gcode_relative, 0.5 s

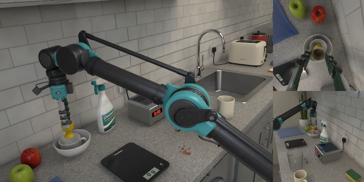R 511 -836 158, 1 -4 -100, -56 -82 3, 48. Camera 817 -70 564, -62 -69 -37, -72 69 -8

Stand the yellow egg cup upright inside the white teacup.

G91 G1 X-0.7 Y0.4 Z-3.1 A0.0 B0.0 C0.0 S42.5
